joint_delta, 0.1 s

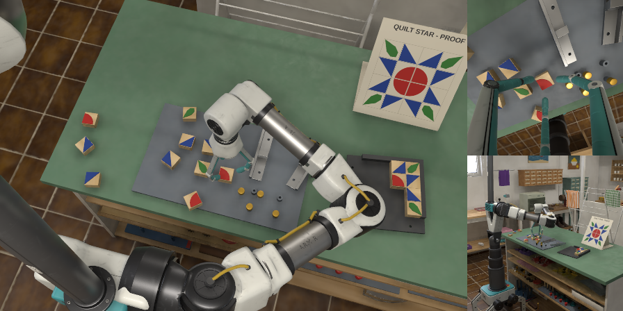R joints 72 46 -69 114 -101 101 31, 432 -132 72, -1 0 -100, -83 -55 1, 55, tips 0 -34 199, 29 17 199, -30 17 199. Torso joints 325. Base. Camera -72 -283 1333, 39 10 -91, 25 -97 0

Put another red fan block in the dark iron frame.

R482500488501475483500501t500500500i500500500m501500500
